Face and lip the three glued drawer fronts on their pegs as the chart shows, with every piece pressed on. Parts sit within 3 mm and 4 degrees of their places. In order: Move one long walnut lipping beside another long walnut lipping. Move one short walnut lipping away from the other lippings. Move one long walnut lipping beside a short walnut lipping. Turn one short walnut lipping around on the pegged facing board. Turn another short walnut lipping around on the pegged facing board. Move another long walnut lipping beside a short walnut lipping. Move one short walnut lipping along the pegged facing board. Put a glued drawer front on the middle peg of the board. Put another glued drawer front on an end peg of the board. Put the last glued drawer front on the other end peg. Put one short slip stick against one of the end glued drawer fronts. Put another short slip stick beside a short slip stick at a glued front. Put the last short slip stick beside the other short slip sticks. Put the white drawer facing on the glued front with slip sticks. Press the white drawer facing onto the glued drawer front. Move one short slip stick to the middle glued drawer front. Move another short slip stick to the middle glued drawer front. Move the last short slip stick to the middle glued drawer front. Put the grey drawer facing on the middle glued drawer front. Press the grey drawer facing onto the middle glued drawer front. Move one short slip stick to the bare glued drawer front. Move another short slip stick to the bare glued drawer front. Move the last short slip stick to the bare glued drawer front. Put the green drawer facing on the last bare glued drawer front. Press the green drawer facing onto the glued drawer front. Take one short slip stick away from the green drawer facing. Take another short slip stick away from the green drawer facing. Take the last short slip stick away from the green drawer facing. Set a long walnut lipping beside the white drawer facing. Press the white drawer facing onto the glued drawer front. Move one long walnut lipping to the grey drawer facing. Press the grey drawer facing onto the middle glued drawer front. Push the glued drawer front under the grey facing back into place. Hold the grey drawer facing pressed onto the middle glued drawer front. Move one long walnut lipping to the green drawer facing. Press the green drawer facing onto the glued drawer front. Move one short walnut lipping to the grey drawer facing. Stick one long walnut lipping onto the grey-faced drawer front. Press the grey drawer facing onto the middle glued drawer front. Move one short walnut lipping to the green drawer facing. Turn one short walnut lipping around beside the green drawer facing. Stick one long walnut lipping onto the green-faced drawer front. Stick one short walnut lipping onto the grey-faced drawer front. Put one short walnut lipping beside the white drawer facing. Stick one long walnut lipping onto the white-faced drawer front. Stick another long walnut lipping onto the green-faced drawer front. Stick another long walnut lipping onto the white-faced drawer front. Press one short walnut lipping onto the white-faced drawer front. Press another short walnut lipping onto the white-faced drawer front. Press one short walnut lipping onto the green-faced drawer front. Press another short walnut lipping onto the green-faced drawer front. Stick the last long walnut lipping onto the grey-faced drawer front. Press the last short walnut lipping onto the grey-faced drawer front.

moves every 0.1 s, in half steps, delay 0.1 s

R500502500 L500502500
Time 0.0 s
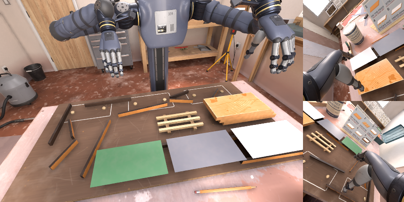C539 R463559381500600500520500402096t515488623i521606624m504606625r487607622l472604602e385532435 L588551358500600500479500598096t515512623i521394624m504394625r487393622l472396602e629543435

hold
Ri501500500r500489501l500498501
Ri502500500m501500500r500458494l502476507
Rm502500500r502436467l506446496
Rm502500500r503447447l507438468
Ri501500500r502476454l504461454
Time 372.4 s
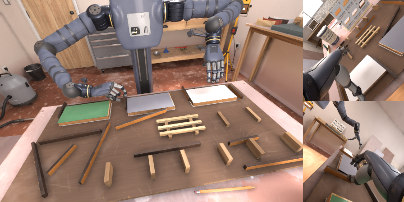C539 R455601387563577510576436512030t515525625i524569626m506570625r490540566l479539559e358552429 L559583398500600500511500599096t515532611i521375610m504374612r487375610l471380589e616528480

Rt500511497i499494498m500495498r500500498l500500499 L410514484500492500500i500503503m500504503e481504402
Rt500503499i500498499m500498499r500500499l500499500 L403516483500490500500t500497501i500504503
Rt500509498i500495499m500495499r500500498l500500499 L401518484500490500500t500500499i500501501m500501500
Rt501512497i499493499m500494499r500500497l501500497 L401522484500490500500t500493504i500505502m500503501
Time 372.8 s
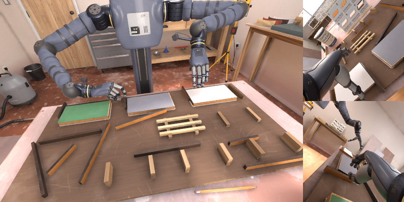C539 R455601387563577510576436512019t515532623i523564624m506566624r490540565l479539559e358552429 L539586394500600500505500600096t515528613i521378614m504378615r487378612l471382591e609531457

Rt501513496m500494498 L403526483500490500500t500499500i500501500m500501500
Rt499491503i500504502m500503502r500500502l500500502 L403528483500490500500t500495503i500504502m500502501e423520393
Rt499486504r500500502l500500502 L403530483498492501500t500489505i500507503m500504501
Rr500500502 L404530485497492499500t500484508i499510505m500505502
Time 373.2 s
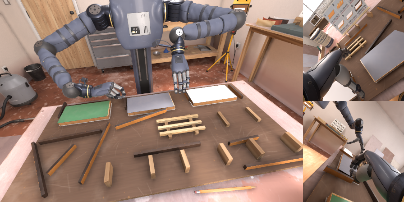C539 R455601387563577510576436512004t516541621i522559624m506561623r490540563l479539557e358552429 L520591391500600501498499600096t515526615i521381615m504380616r487378612l471382591e598536439

Ri501503500r500500501l500500501 L404534486500490500500t500486506
L405538484500490500500t500511494i500493497m500495499e401532435
L407540483500492500500e402528445
L411540486500492500500t500515493e406528457
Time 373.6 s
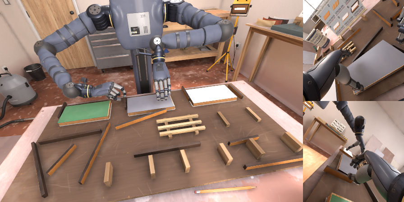C539 R455601387563577510576436512024t515527625i524566625m506566625r490540566l478539559e358552429 L497599387500600500490500600096t515518619i521385617m504382617r487378612l471382591e572545419

L419540488500492500500e412530470
L443542492i500499500e437526484
L471540494498498501500e466520494
L489526496
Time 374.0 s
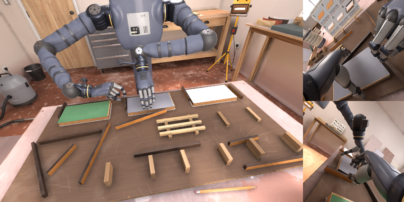C539 R455601387563577510576436512024t515527625i524566625m506566625r490540566l478539559e358552429 L482606385501600501486500599096t515527614i521380614m504378616r487378612l471382591e559550415

L497512499
hold
hold
hold
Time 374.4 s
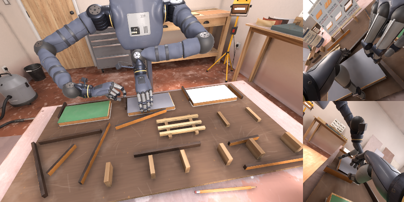C539 R455601387563577510576436512024t515527625i524566625m506566625r490540566l478539559e358552429 L480609384500600500485500599096t515527614i521379615m504378616r487378612l471382591e557552415

hold
hold
L504502498
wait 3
R504514505499502498500 L498508501t500494504i500509506m500509506r500508506l500506506
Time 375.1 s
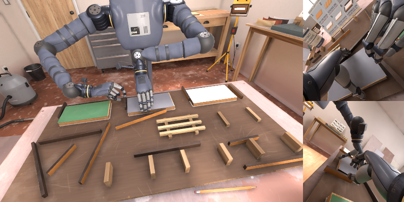C539 R455601387563577510576436512024t515527625i524566625m506566625r490540566l478539559e358552429 L481609384500600500485500599096t515527614i521379615m504378616r487378612l471382591e558552415

R507526505e504522509 L494516501t500488507i500512508m500512508r500512508l500509508
R504528505e508528507 L494520501t500488507i500513508m500513508r500512508l500510508
R503526501e505520506 L496520500m500506502r500513505l501511508
R501524502e504516505 L497516504501500502500t501495502i500506502m500501500r500503501l500506504
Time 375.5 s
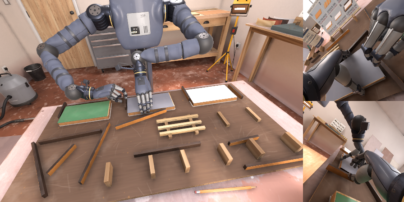C539 R456605388564576509576436511024t515527625i524566625m506566625r490540566l478539559e359556431 L480611384500600500485501599096t515520619i521386621m504387623r487387619l471390598e556553415

R500522500e504514505 L498512505t502488503i500512504m500503500r500504501
R502514499 Lt502476505i500518505m500506501r501504501
Lt503473506i500520506m500508501
Lt502474506i500523507m500513503r501506502l500501501
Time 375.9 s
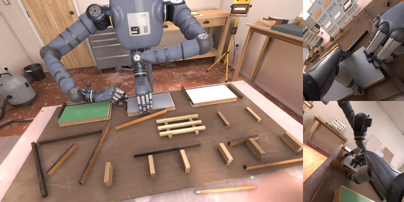C539 R456609388564576509576436511024t515527625i524566625m506566625r490540566l478539559e360559431 L479612384500600499485501599096t514519619i521387621m504388622r487388619l472396602e556553415

Lt502471505i500525508l501503502
hold
Lt502470505r500506502
hold
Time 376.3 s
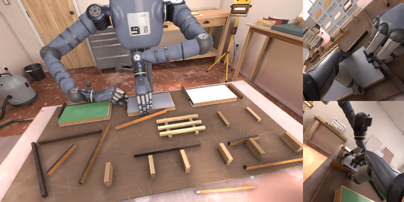C539 R456609388564577509576436511024t515527625i524566625m506566625r490540566l478539559e360559431 L479612384499600499485501599096t514518620i521386621m504389623r487387619l472398604e556553415

hold
hold
hold
Li499527508r501507502
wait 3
L498510501
L498508501
L498506501
hold
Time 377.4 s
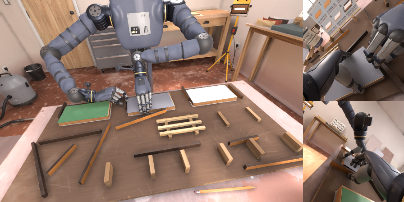C539 R456609388564577509576436511024t515527625i524566625m506566625r490540566l478539559e360559431 L479612384499600499486501599096t515517621i520386620m503388623r487387619l472399604e556553415

hold
Lt502473504i500528508m501513502r500508502
L500506500
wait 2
L498502501
L498500501
L498496501
L498494501
hold
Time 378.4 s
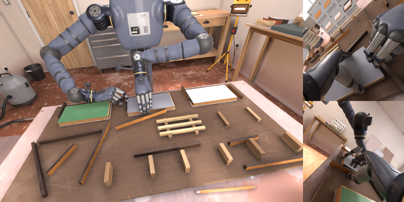C539 R456609388564577509576436511024t515527625i524566625m506566625r490540566l478539559e360559431 L480611384499600499486501599096t515517621i521386621m504388623r487387618l472399604e557553415

hold
hold
L498496501500498500500
L498494501497498499500
L498494501
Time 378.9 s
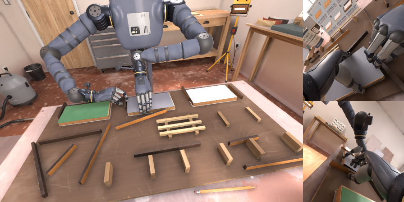C539 R456609388564577509576436511024t515527625i524566625m506566625r490540566l478539559e360559431 L480611384500600499486501599096t515517621i521386621m504387623r487387618l472399604e557553415

L498494501
Lt500474504
hold
hold
R500502500501500497500
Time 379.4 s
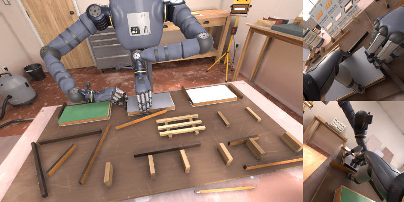C539 R456609388564577509576436511024t515527625i524566625m506566625r490540566l478539559e360559431 L480610384500600498486502599096t515517621i521387621m504387623r487387618l472399604e556552415

R502502499
R503502501500500496500e502514508
R503502501502500495500e503518510
R504502503502500495500e504514507
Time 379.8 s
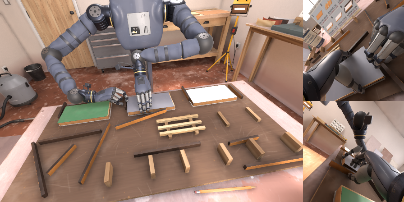C539 R456609388566575509574433511024t515527625i524566625m506566625r490540566l478539559e360561432 L480610384500600498485502599096t515517621i521387621m504387623r487387618l472399604e556553415

R504502500500500496500e503510505
R505504502e503510505
R507502501e504510503
R510500502e504508503
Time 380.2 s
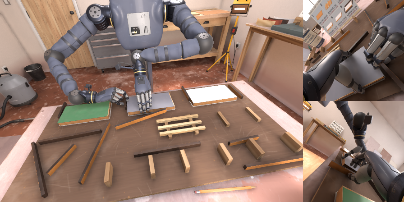C539 R457609388568573510572432510024t515527625i524566625m506566625r490540566l478539559e361564433 L480610384500600498485502599096t515517621i521387621m504387623r487387618l472399604e556553415

R511502504e504508503
R510502502e504508503
R507502501e504508503
R505502502e503508505
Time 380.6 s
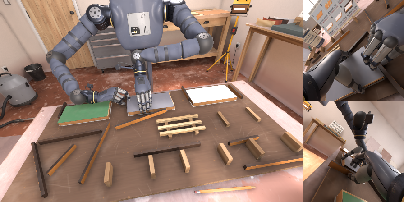C539 R459609388568573510572432510024t515527625i524566625m506566625r490540566l478539559e363567434 L480610384500600498485502599096t515517621i521387621m504387623r487387618l472399604e556553415

R505502502e502508504
Lt500475504i500528508m499513502r501508503
hold
hold
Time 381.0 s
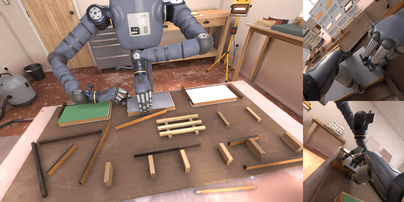C539 R460609388568573510572432510025t515527625i524566625m506566625r490540566l478539559e363568435 L479610384500600498486502599096t515517621i521389622m504387623r487389619l472399604e556553415

Lt502473503i500518504m501513502r500506502
R503504496e503506505 Lt502471503i500516503m501517502r500505501l500502501
R505506496e505510506 Lt502471503i500515502l500504502
Re503508505 L504514494
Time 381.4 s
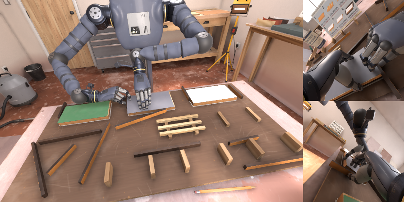C539 R460609389568573509572432511025t515527625i524566625m506566625r490540566l478539559e363569435 L479608385500600496486504599093t513510622i521405627m504398625r488399622l472400605e556552415

R503504496 L504516494504498500500i500511501r500503500l500502501
Rt500501499 Lt503476503i500508501m500506501r500502500
Rt500502499 L504520494t503485503i500502500m500502501r500501500
L505524493t503491502i500499500m500500501
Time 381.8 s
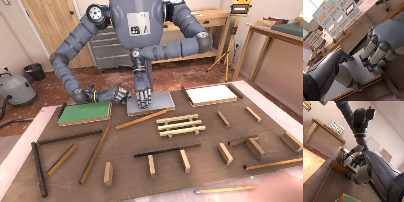C539 R460609389568573509572432511026t515526624i524566625m506566625r490540566l478539559e364570436 L479608385500600495485505599090t512510623i520408628m504401625r488401622l472403606e556552415

L505526493507500501500t503495501i500497499m500499500
L505528493t503498500i500496499m500498500
Rt500502500 L505530493t503499500i501496499r500499500
L505532493t502501500i501495499m500498501
